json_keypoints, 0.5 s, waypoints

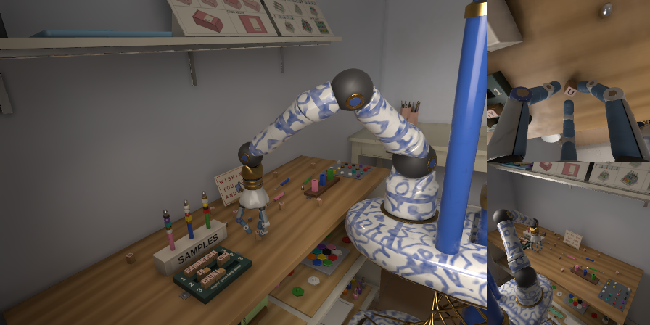R 426 301 37, 0 0 -100, -72 -70 0, 31, tips 0 -23 146, 20 12 147, -21 12 147. Base. Camera -116 929 546, 64 -70 -32, -76 -65 -9
{"arm": {"points": [426.3, 300.8, 157.5, 444.6, 319.0, 37.5, 407.9, 283.4, 37.4], "thumb": [0.0, -23.5, 146.5], "index": [20.3, 11.8, 146.7], "middle": [-20.6, 11.7, 147.0]}, "base": [0.0, 0.0, 0.000]}

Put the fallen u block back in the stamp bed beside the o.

{"arm": {"points": [426.2, 300.0, 150.6, 442.3, 316.0, 30.7, 410.4, 285.0, 30.5], "thumb": [0.0, -18.5, 146.5], "index": [15.4, 8.8, 146.7], "middle": [-14.6, 8.8, 147.0]}, "base": [0.4, 0.6, 0.000]}
